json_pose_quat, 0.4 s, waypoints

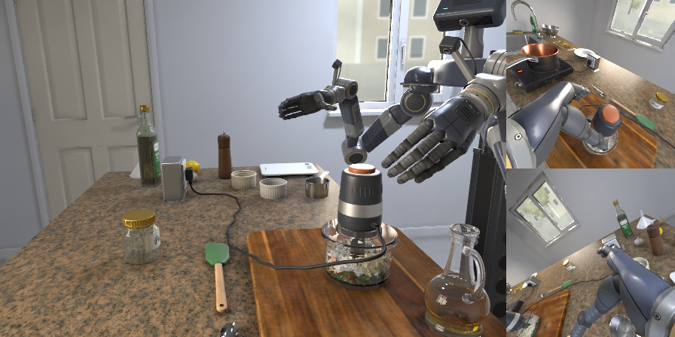R 518 -52 274, 29 89 -34, 95 -31 0, 96, tips 15 -36 106, 21 130 107, 4 130 108, -12 131 105, -30 124 85. L 494 546 256, 61 -37 -70, -53 -85 -1, 96, tips 15 12 123, 21 -106 124, 4 -106 125, -12 -106 122, -28 -101 104. Camera 777 1154 403, -7 -97 -25, -100 8 -2
{"right": {"position": [0.518, -0.052, 0.274], "rotation": [0.338, -0.663, -0.479, -0.465], "gripper": 0.096, "thumb": [0.015, -0.036, 0.106], "index": [0.021, 0.130, 0.107], "middle": [0.004, 0.130, 0.108], "ring": [-0.012, 0.131, 0.105], "little": [-0.030, 0.124, 0.085]}, "left": {"position": [0.494, 0.546, 0.256], "rotation": [0.103, 0.887, -0.254, 0.372], "gripper": 0.096, "thumb": [0.015, 0.012, 0.123], "index": [0.021, -0.106, 0.124], "middle": [0.004, -0.106, 0.125], "ring": [-0.012, -0.106, 0.122], "little": [-0.028, -0.101, 0.104]}}

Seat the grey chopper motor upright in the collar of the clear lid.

{"right": {"rotation": [0.339, -0.663, -0.479, -0.465], "index": [0.021, 0.129, 0.107], "ring": [-0.012, 0.131, 0.104], "little": [-0.030, 0.125, 0.084]}, "left": {"position": [0.467, 0.562, 0.291], "rotation": [0.104, 0.887, -0.255, 0.372], "index": [0.021, -0.105, 0.124], "middle": [0.004, -0.105, 0.125], "little": [-0.028, -0.103, 0.103]}}
